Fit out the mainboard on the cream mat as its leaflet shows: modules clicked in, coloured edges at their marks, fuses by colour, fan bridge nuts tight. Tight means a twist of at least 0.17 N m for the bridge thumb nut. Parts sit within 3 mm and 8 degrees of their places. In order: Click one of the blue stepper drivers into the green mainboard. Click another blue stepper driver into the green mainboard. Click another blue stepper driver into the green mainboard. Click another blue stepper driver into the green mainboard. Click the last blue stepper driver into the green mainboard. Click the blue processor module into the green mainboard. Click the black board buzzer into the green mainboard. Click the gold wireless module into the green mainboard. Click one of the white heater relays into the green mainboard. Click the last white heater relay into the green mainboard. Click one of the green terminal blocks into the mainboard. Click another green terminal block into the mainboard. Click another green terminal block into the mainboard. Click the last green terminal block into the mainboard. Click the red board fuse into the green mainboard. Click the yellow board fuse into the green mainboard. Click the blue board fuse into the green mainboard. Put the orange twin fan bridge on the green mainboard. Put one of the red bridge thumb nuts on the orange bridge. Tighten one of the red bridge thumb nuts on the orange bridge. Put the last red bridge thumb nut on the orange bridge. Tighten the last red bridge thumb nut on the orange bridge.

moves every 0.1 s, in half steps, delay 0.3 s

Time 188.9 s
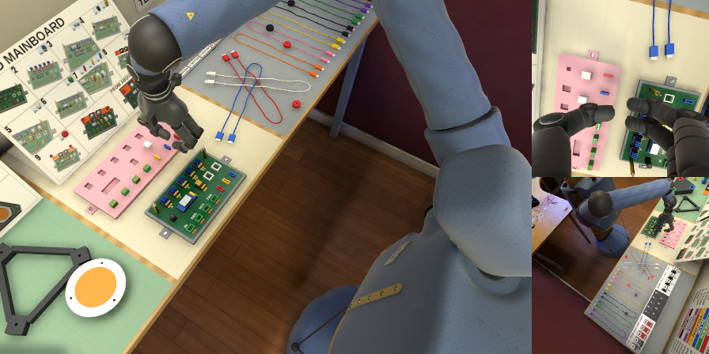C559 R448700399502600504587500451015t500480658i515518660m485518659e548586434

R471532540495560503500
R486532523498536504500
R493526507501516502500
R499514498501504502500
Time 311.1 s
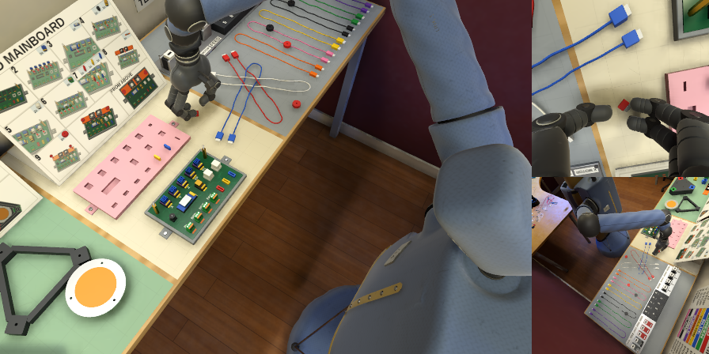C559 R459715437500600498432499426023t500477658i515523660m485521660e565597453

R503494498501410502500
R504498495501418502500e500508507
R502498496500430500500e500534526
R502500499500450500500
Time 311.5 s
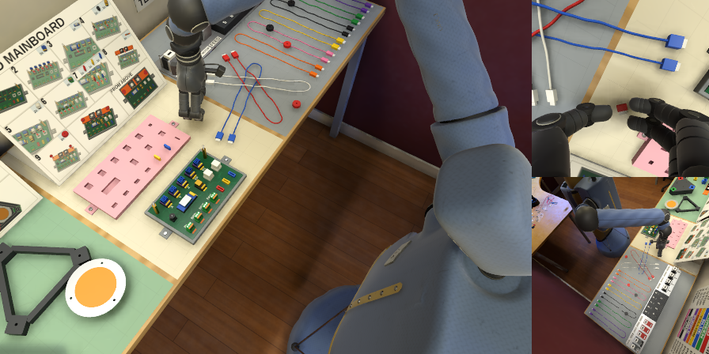C559 R460714436500600499495499400022t500477658i515522660m485522660e565591449

R502500499500470500500
R501494494502486499500
hold
R501498497500500500500
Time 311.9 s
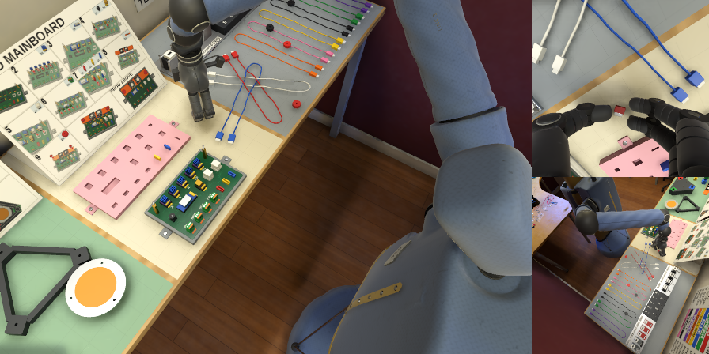C559 R460715437500600498539498408022t500477658i515522660m485522660e566594452

hold
R500500500e499514510
R500506500501500502500e502522518
R500514500500500504500e504532526
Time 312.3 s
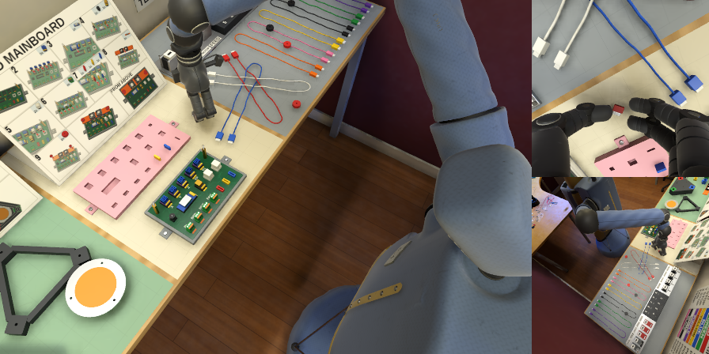C559 R460714436500600499543499410022t500477658i515522660m485522660e565593451

R500520500e503536527
R502524499e497538525
R501518497
R501514497
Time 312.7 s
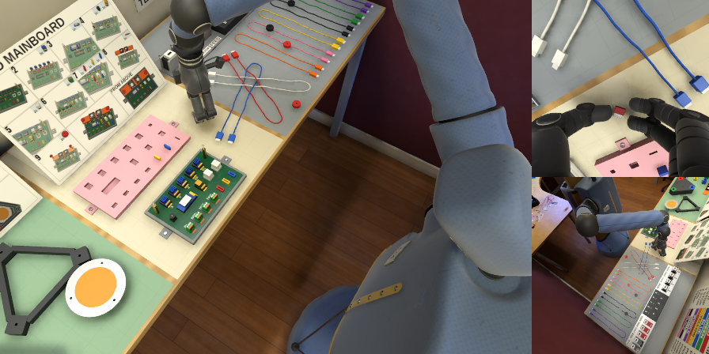C559 R460717436499600499542499409022t500477658i515522660m485522660e566596454

R501506497
hold
Ri500501501
Rt500501501
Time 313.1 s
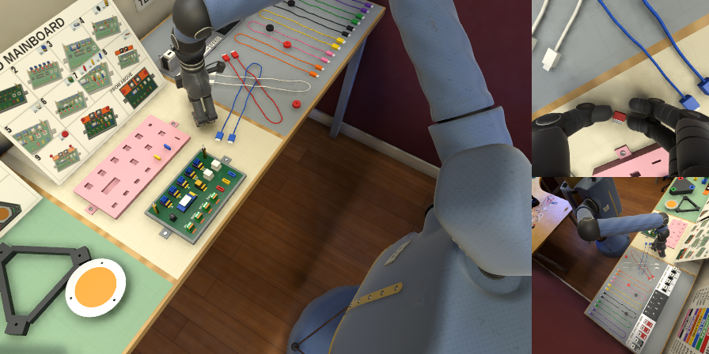C559 R460720437498600499542499409022t500477658i515521659m485521660e566601457

Ri500501502
hold
Rm500501501
R501504497
R501502497t500504501i500497502m500497501
R501500497t500505500i500496501m500495500
Ri500495500
Rt500503500i500495500m500495500
Rt500503500i500495500m500495500
Rt500498500m500500501
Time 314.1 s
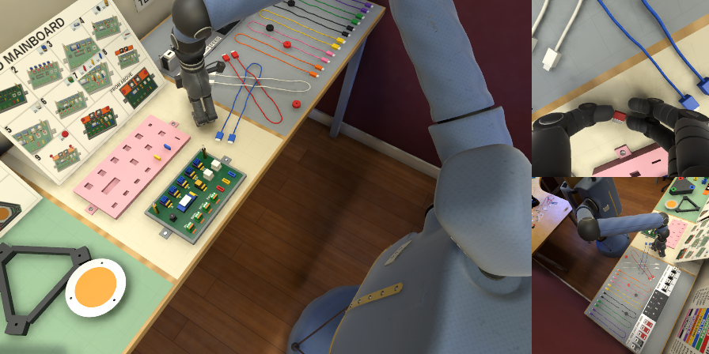C559 R460720436499600499542499409016t500480659i515519660m485519660e566601457

Ri500496501m500500499
Ri500496501
Ri500496500
Ri500496500
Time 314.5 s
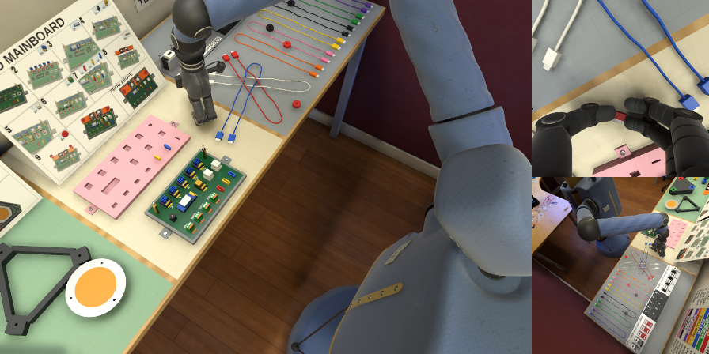C559 R460720436498600499542499409011t500481658i515513660m485516660e566601457

Rt500502500i500501500
Rt500503500i500500499m500498500
Rt500504499i500499500
Rm500497499
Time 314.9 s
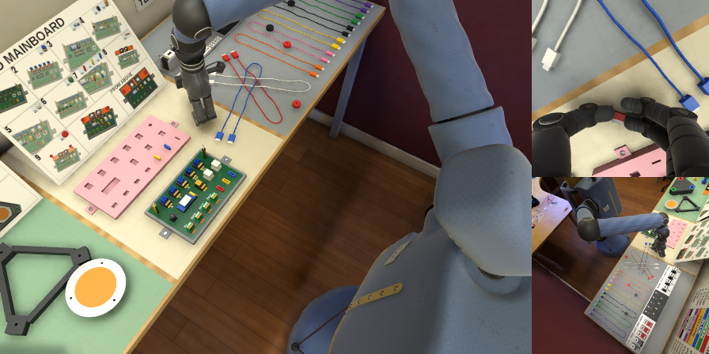C559 R460720436499600499542499409010t500481658i515509659m485516659e566601457

Rt500503499
R501494497t500504499m500496499
R501488497i500499500
R501482497
R501478497i500499500m500494498
R501478497
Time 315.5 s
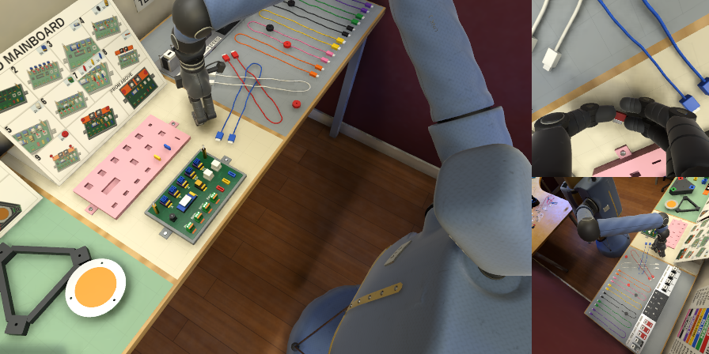C559 R460720437498600499542499409008t500482658i515508659m485517660e566601457

R501482497
R499488498
hold
hold
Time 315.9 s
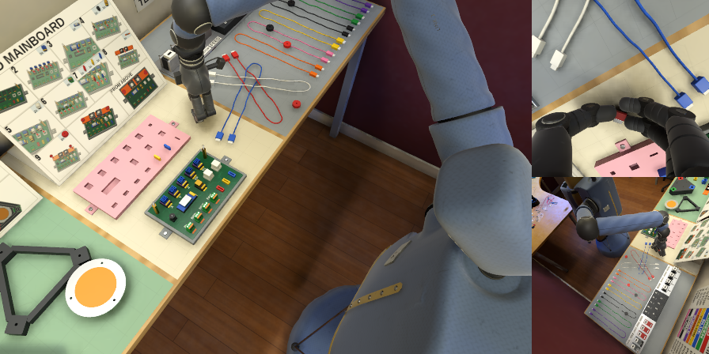C559 R460716437498600499542500409007t500483659i515507659m485517661e567599456

hold
R501488497500502500500
R501478497500510500500
R499470494500526500500
R496468490500542500500e498496497
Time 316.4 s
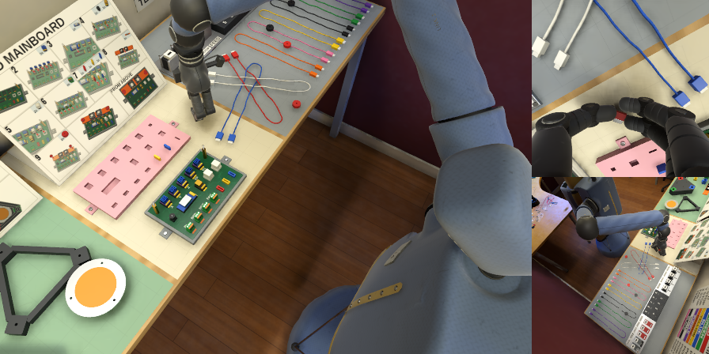C559 R460715437498600499542499409007t500483659i515507659m485517661e567599456

R497470488500554500500e496498498
R495472484500564500500e493504500
R495478484500568500500e489510502
R493482485500568500500e487508499
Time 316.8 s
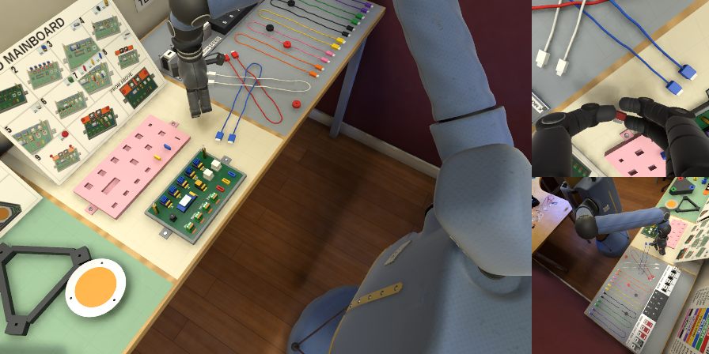C559 R460710436498600499526499403007t500483659i515507659m485517661e568598455

R495484484499568498500e490488485
R494486483499568498500e489486483
R494486483500568500500e490498495
R494488483498568501500e491496494
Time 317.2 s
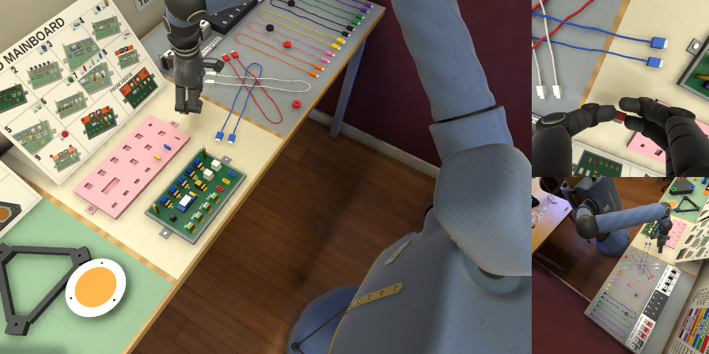C559 R459706433498600500478499402007t500483659i515507659m485517661e567598455

R495492484496568500500e497492492
R494490483492566503500e503506505
R493492481486566504500e512528528
R494494483480564506500
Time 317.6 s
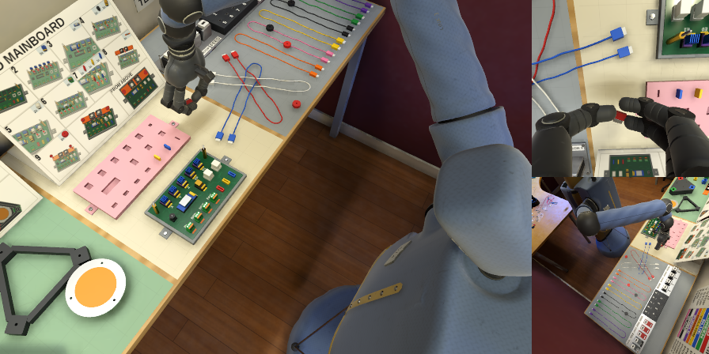C559 R457703430499600500433499425007t500483659i515507659m485517661e565595452

R494494483475562506500
R494494483469560507500
R493496481463556509500e550592573
R493498481456552509500e561602575
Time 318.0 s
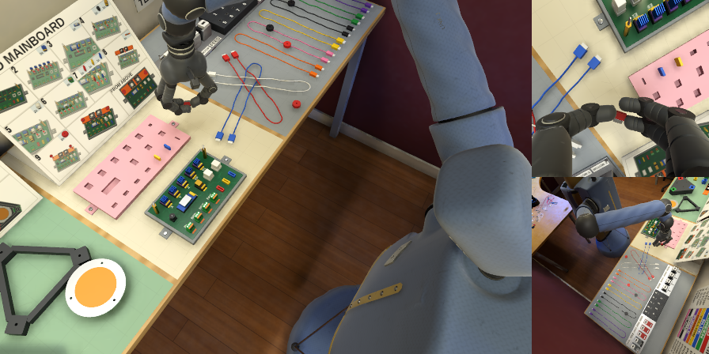C559 R455702426495600492406492466007t500483659i515507659m485517661e567599456

R493502481448544511500
R492504479443536514500
R492506479442522520500
R492508479443510526500
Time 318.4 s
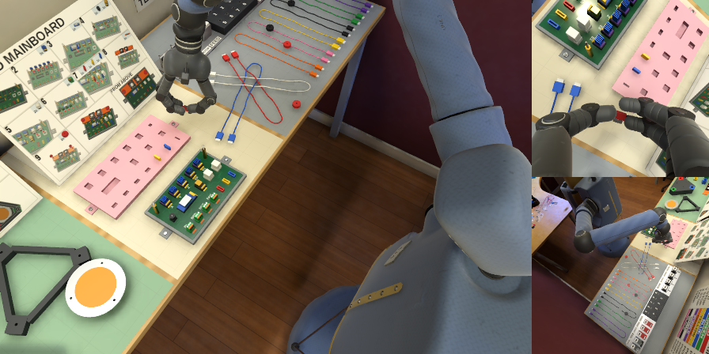C559 R453702422482594472402485510007t500483659i515507659m485517661e577615469

R493510478447504528500e576630542
R494512480451500528500
R493512481456500528500
R493518481459500528500
